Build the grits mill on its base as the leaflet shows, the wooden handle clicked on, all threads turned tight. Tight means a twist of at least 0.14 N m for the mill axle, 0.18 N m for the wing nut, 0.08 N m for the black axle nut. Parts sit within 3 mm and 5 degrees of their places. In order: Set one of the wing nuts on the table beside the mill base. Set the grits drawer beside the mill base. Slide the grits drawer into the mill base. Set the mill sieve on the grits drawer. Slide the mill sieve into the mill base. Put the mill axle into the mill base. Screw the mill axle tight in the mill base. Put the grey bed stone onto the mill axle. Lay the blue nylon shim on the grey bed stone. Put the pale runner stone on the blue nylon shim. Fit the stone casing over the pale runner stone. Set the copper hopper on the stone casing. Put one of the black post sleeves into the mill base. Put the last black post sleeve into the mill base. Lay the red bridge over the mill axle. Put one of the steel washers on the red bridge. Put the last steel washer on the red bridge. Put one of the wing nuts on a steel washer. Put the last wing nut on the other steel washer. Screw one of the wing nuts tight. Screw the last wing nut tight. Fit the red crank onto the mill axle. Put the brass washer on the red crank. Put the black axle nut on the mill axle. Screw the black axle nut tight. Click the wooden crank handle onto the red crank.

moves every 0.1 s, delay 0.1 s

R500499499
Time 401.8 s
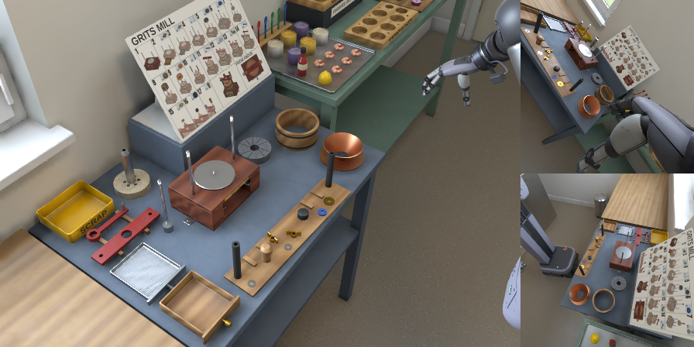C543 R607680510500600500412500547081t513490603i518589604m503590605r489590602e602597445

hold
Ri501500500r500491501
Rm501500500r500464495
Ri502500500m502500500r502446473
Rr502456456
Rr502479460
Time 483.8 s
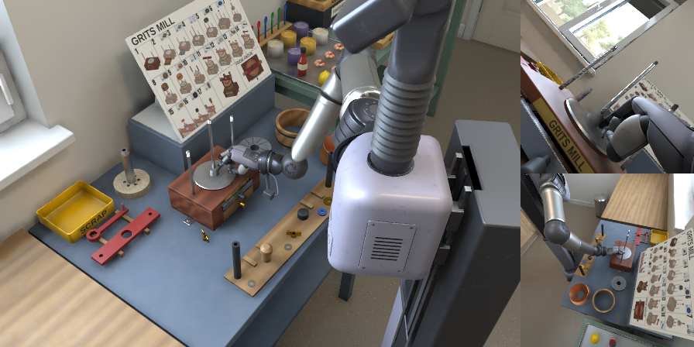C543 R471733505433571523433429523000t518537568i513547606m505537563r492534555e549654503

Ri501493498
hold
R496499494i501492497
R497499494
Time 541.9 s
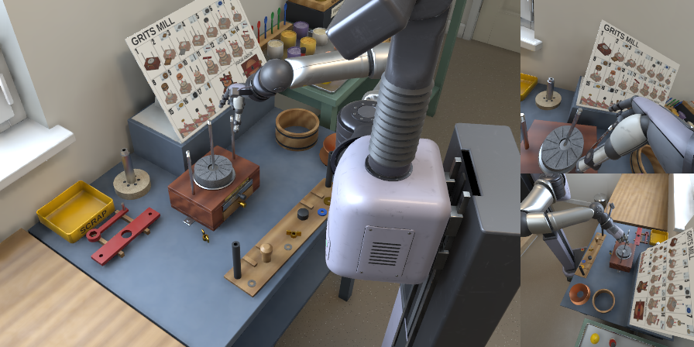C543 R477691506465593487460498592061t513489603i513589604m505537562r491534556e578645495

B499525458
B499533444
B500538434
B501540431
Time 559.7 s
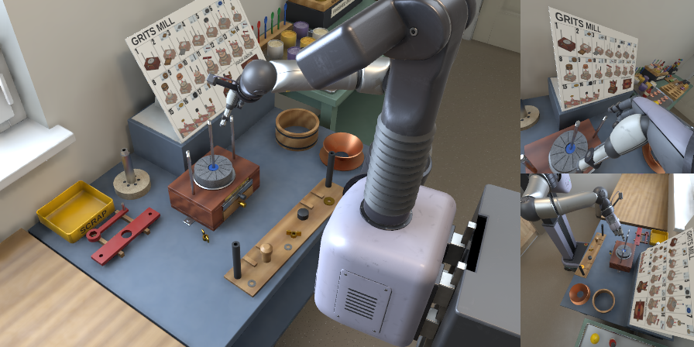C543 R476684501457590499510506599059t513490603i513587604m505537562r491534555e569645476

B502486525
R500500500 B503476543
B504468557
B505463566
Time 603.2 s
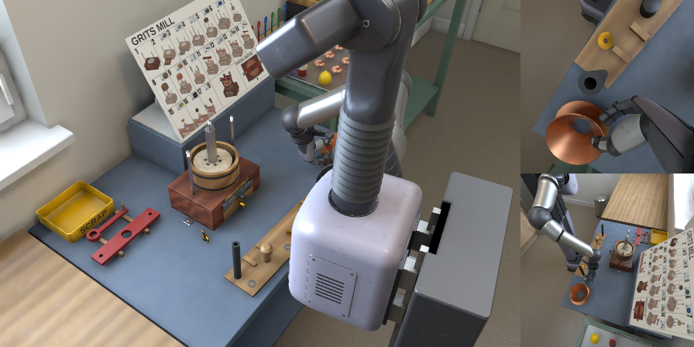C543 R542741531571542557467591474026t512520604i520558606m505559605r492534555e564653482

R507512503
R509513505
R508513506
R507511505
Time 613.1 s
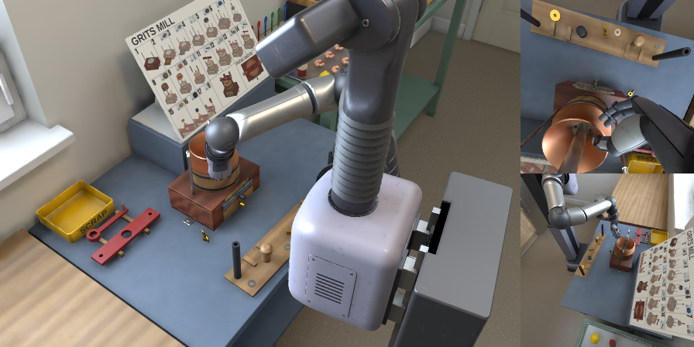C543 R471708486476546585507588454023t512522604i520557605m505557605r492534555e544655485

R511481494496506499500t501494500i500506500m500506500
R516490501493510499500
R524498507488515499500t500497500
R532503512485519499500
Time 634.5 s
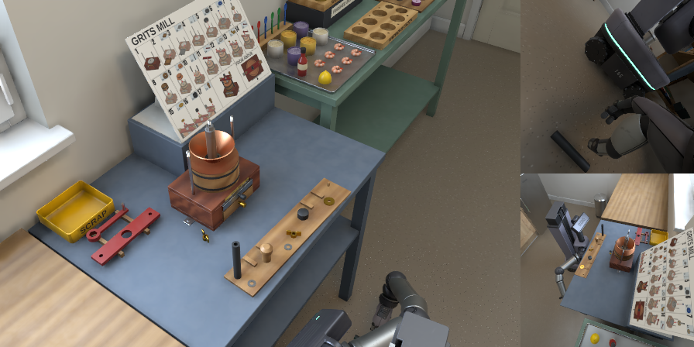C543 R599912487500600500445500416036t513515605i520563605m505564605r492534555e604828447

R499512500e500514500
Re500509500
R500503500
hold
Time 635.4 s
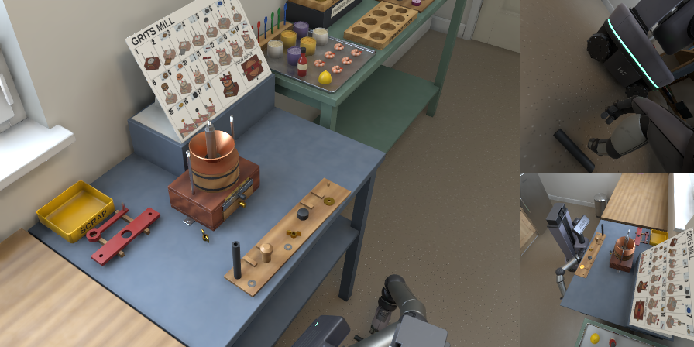C543 R599917487500600500445500416036t513515605i520563605m505564605r492534555e604834446

R502533504
R502537504500500500500
R502538504
R502533503
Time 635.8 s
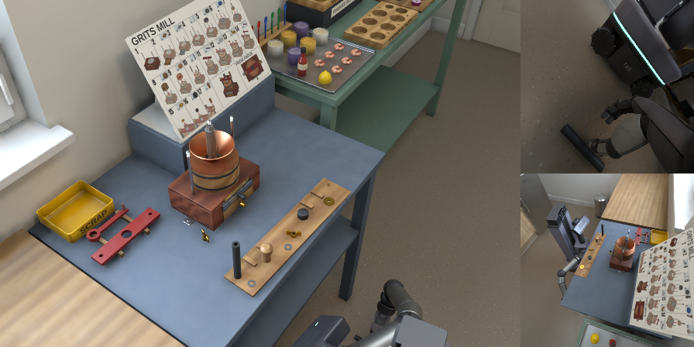C543 R600926488500600500445500416036t513515605i520563605m505564605r492534555e602840450

R502526503
R501516502
R500508501500500500500
hold
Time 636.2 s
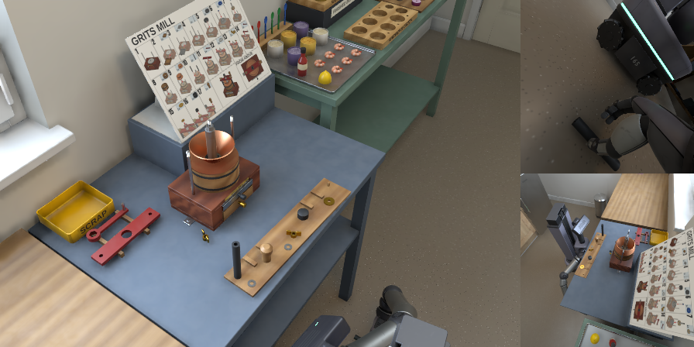C543 R600935489500600500445500417036t513515605i520563605m505564605r492534555e599847454

hold
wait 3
R501499500
hold
hold
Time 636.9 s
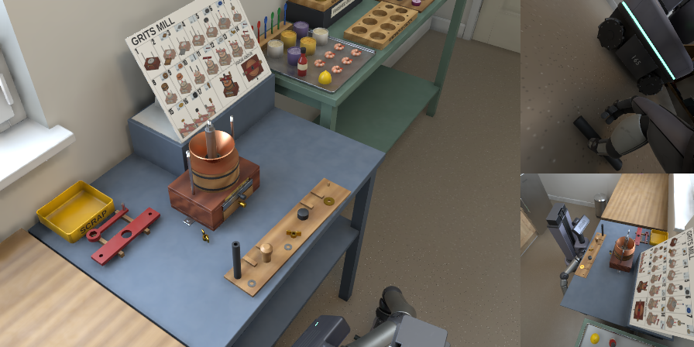C543 R600936489500600500445500417036t513515605i520563605m505564605r492534555e599847454

hold
R501504501
R501509501
R501513501
R500514501
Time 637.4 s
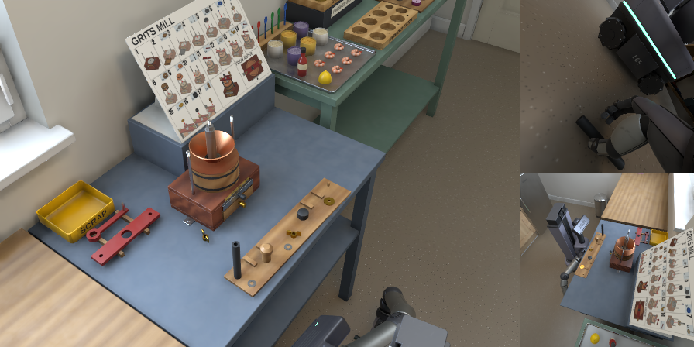C543 R601938489500600500445500417036t513515605i520563605m505564605r492534555e599848454

R501514500
R500512500
R500508500
hold
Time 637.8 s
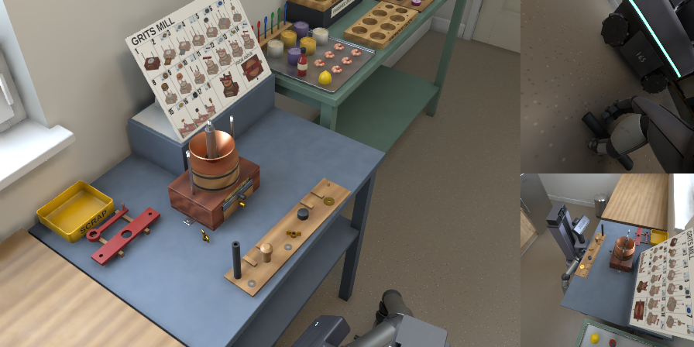C543 R601942489500600500445500417036t513515605i520563605m505564605r492534555e597852456

hold
Rt500505500i500496500m500496500
Rt500506500m500495500
Ri500496500
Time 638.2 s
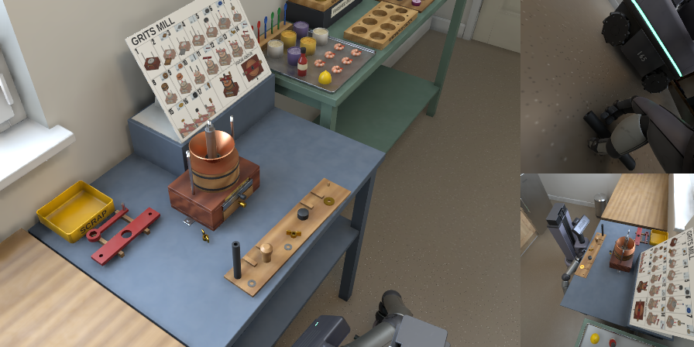C543 R601943489500600500445500417032t513517605i520561605m505562605r492534555e597853456

Rt500505500i500496500m500495500
Rt500504500i500496500m500495500
Rt500504500i500496500m500495500
Rt499504500i500496500m500495500
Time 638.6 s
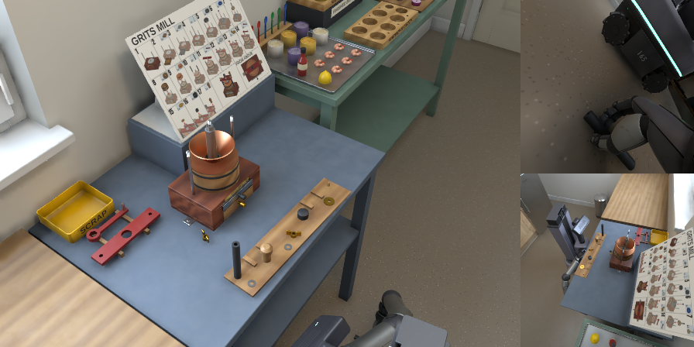C543 R601943490500600500445500417021t513523605i520556605m505556605r492534555e597853456

Rt499504500i500496500m500495500
Rt500505500i500496500m500495500
Rt500500499i500496500m501500500
Rt500500499
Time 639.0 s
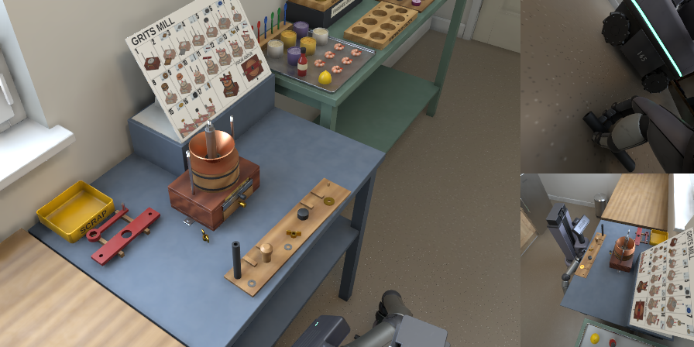C543 R601943490500600500445500417014t513525605i520552605m505552606r492534555e597853456

Rt500508498i500498499m500496498
Rt501515496i499496498m499493497r500500498
Rt502519495i499494498m499491497
R500498500t502517495i499493498r500500497
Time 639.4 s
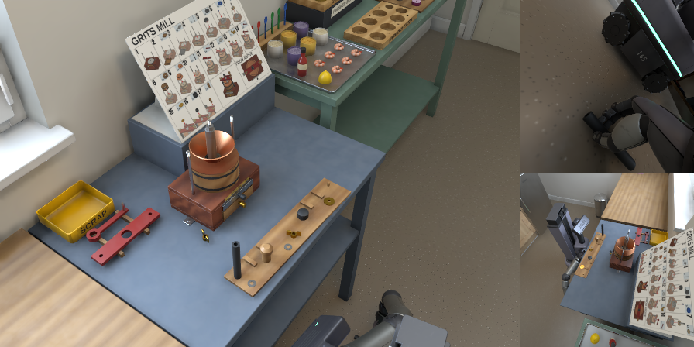C543 R601943489500600500445500417012t512527604i520552605m505552605r492534554e597853456

R500493500t502515495
R500486500i499492497m500491496r500500498
R500477500t501515495r500500498
R500468500
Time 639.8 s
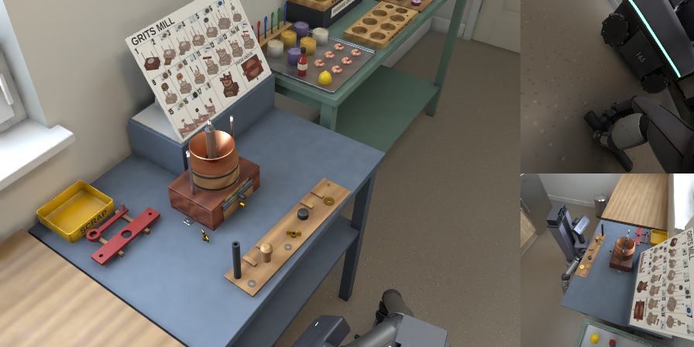C543 R601941490500600500445500417012t513527605i520552605m505551606r492534552e597852456

R500458500r500500498e511472488
R500451500e512470485
R500448500r500500498
R500450500
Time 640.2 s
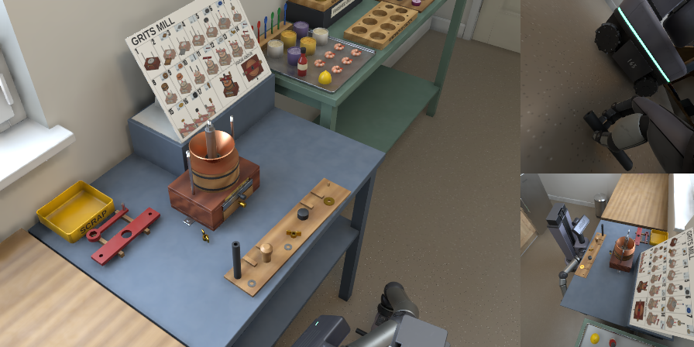C543 R601928490500600500445500417012t513527605i520551605m506551606r492534550e600843453

R500458500
R500468500r500501499
R500480500
hold
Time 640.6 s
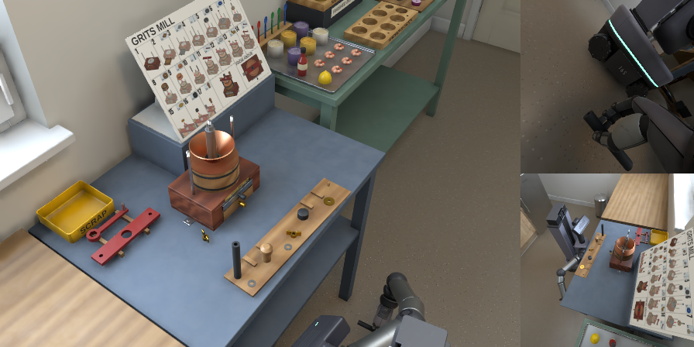C543 R601916490500600500445500416012t513527605i520551605m506551606r492534548e602835449

hold
Rr500501499
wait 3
R499497500e500498500
R499493500e500494499
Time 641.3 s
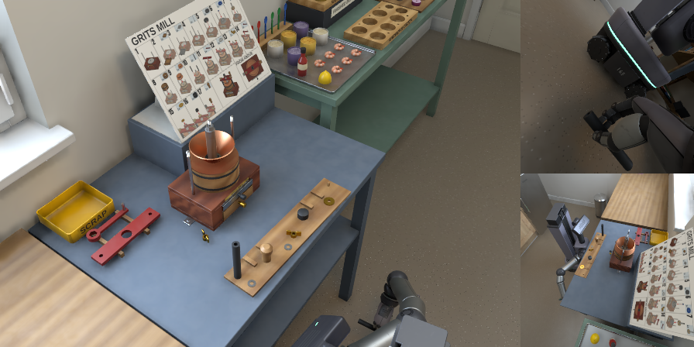C543 R601914490500600500445500417012t513527605i520551605m506551606r492536547e603834448

R500488500e500489500
R500484499e500485500
R500479500e500480500
R500475500e500476500
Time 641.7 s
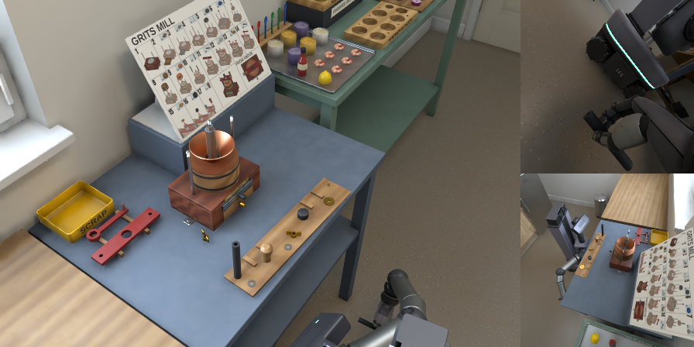C543 R601911490500600500445500417012t513527605i520551605m506551606r492536547e603831448

R500471500e500472500
R500467500e500468500
R499464500e500466499
R499460500e500464498
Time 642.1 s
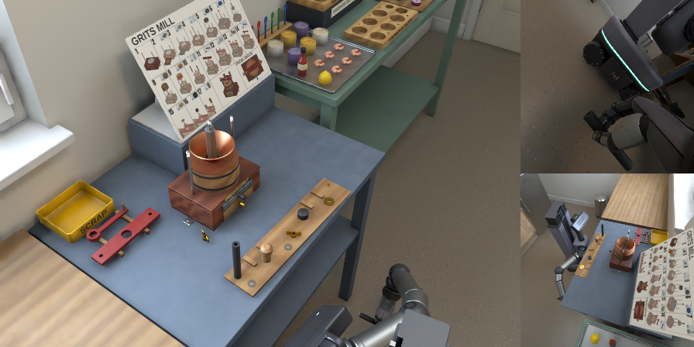C543 R601903490500600500445500417012t513527605i520551605m506551606r492536547e603823448

R500464500e500467499
R500466500e500469499
R500469500e500471500
R499469500e500470500
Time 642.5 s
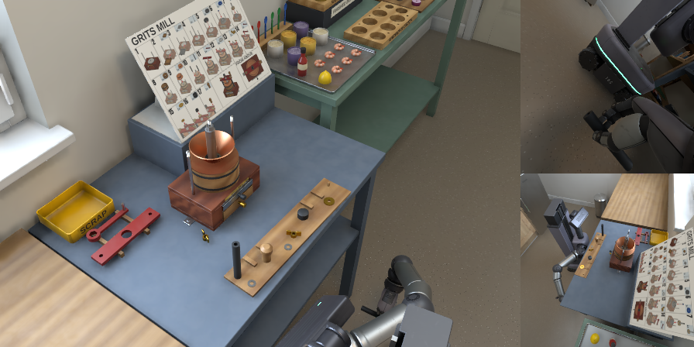C543 R601892490500600500445500417012t513527605i520551605m506551606r492536547e603812448

R499469499e500470500
R499471499e500471500
R500470499e500471500
R500469500e500471500
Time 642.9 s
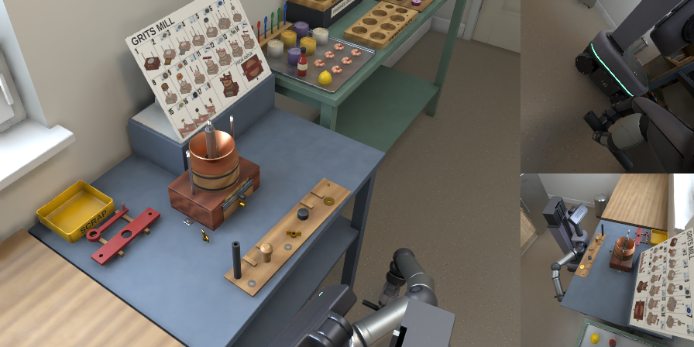C543 R601882489500600500445500416012t513527605i520551605m506551606r492536547e603803448

R500470500e500471501
R500469500e500470501
R499468500e500469501
R499467500e500468500
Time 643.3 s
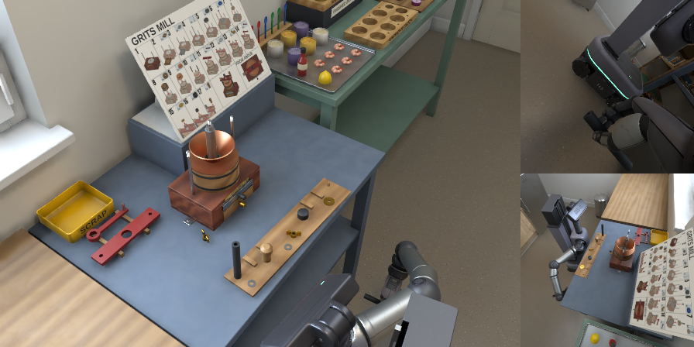C543 R601873489500600500445500417012t513527605i520551605m506551606r492536547e603794448

R499466500e500468500
R500468500e500469500
R500468500e500469500
R500468500e500469500
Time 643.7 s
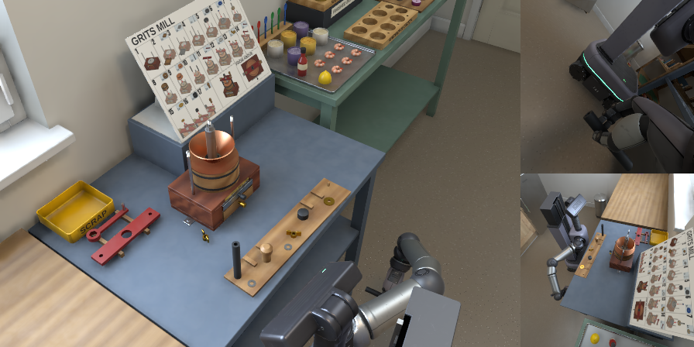C543 R601863490500600500445500417012t513527605i520551605m506551606r492536547e603783447

R499467500e500468500
R499467500e500468500
R499467499e500468500
R500468499e500468500
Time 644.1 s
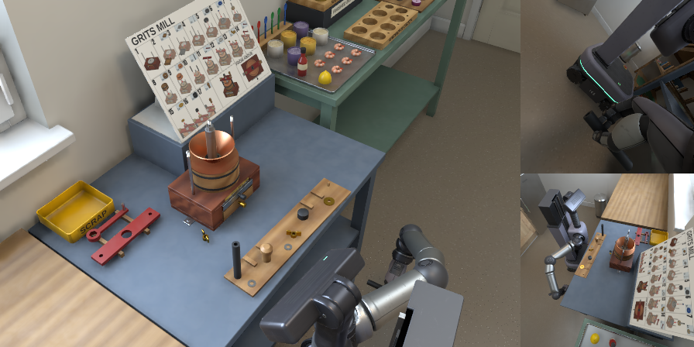C543 R601853490500600500445500416012t513527605i520551605m506551606r492536547e603774448

R500468499e500469501
R500467500e500468501
R499467500e500468501
R499466500e500468500
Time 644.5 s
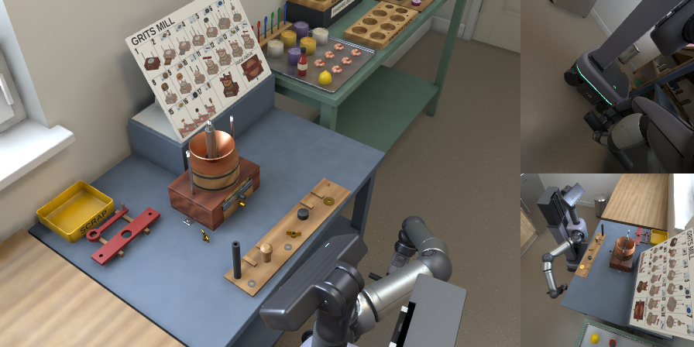C543 R601843489500600500445500417012t513527605i520551605m506551606r492536547e603764447

R499467500e500469500
R499468500e500469501
R499468500e500469501
R499469500t500515495i499493498m499491495e500469501
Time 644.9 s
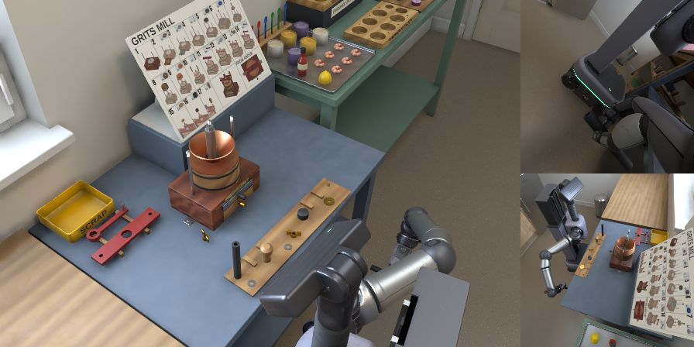C543 R601833490500600500445500417012t513527605i520551605m506551606r492536547e603754447

R500468500e500469500
R500469499e500469501
R500470499e500470501
R499474499e499472502
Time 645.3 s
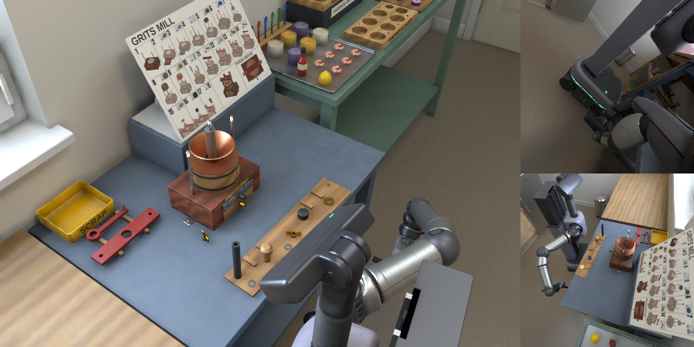C543 R601823490500600500445500417012t512527605i520552605m505551605r492536547e603744448

R499478500e499477502
R499483500e499482501
R499487500
hold
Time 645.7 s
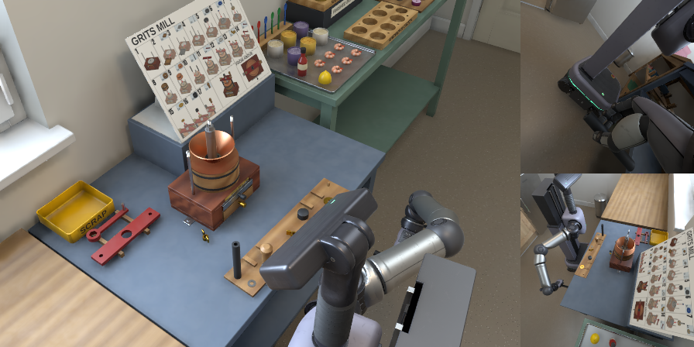C543 R601816489500600500445500417012t512527605i520552605m505551605r492536547e603736448

R499495500
hold
hold
hold
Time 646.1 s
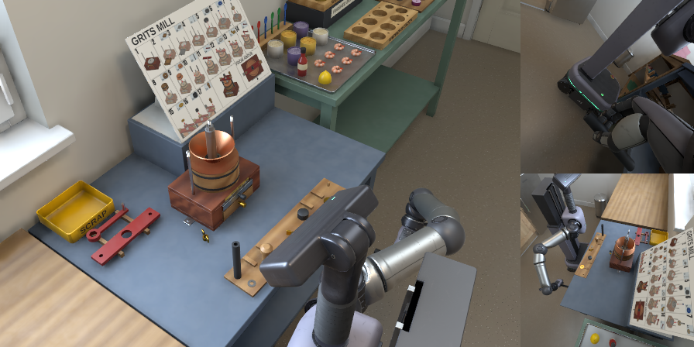C543 R601815490500600500445500416012t512527605i520552605m505551605r492536547e603734448

hold
R499496500e500498500
R499493500e500494500
R499488499e500489501
R500484499e499483501
R499479499e500480501
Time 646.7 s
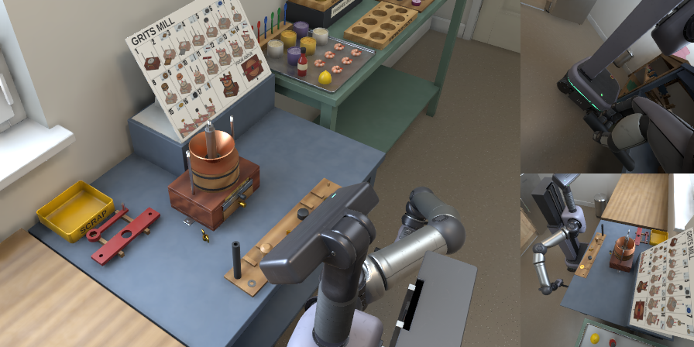C543 R601813490500600500445500417012t512527605i520552605m505551605r492536547e603733448

R499474500e500475500
R499469500e500472500
R499466500e500469499
R500462500e500466499
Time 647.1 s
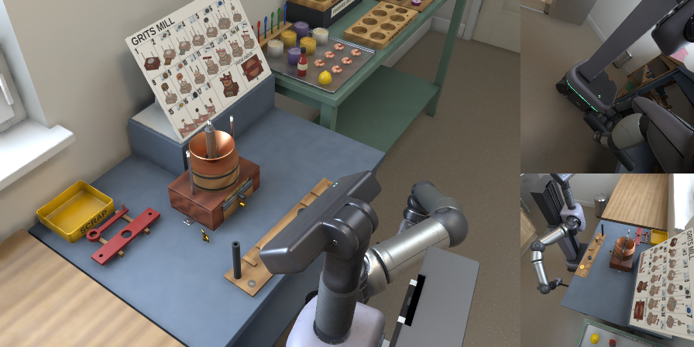C543 R601806490500600500445500416012t512527605i520552605m505551605r492536547e603725448

R499463499e500466499
R499465499e500468499
R499470499e500472500
R499471500e500473500
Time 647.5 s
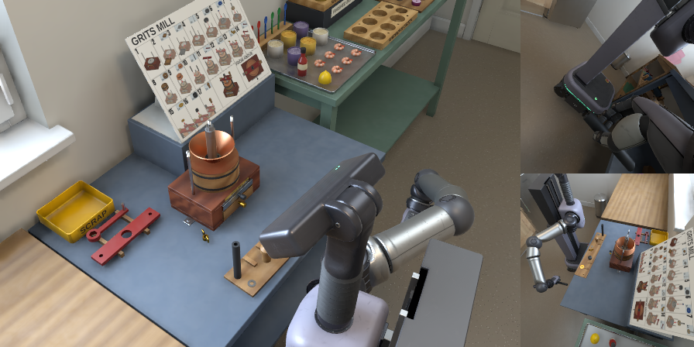C543 R601795489500600500445500416012t512527605i520552605m505551605r492536547e603715448

R499471500e500473501
R499470500e500471501
R499469500e500470501
R499468500e500469501
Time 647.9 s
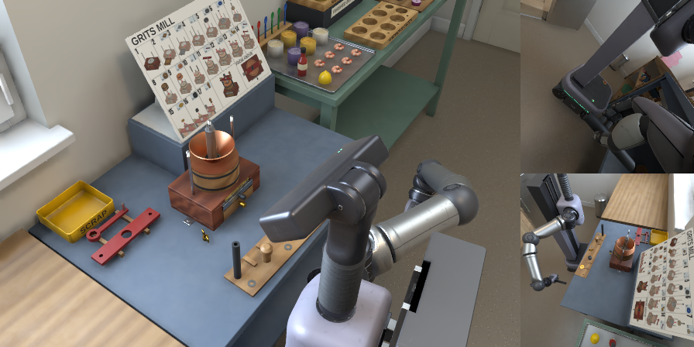C543 R601786490500600500445500417012t512527605i520552605m505551605r492536547e603706447

R499468500e500469501
R499467499e500468500
R499467499e500468500
R499466499e500468500
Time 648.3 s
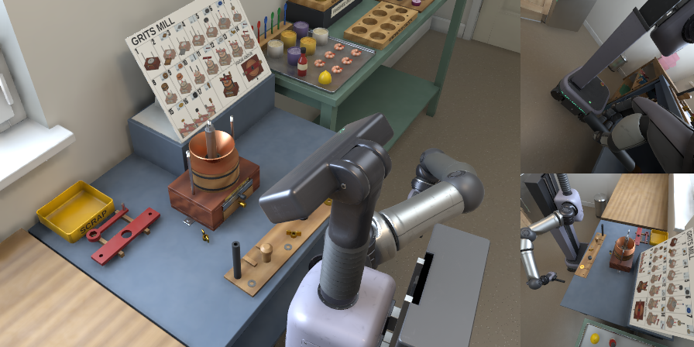C543 R601776490500600500445500417012t512527605i520552605m505551605r492536547e603696448

R499466500e500468500
R499468500e499469501
R499470500e500471501
R499470500e500471501
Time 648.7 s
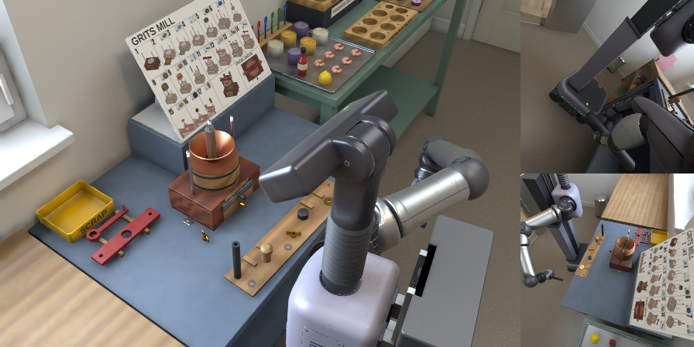C543 R601766490500600500445500417012t512527605i520552605m505551605r492536547e603686447

R499469499e500471500
R499470499i498492497m500492497e500471500
R499470499e500471501
R499469500e500470501
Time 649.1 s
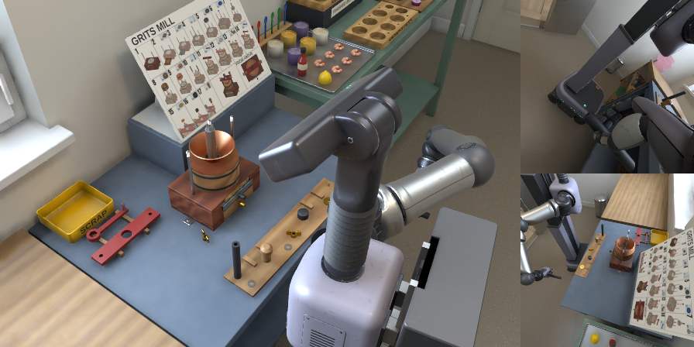C543 R601756490500600500445500416012t512527605i520551605m505551605r492536547e603677447

R499468500e499469501
R499470500e500472501
R499470499e500472501
R499469499e500471500
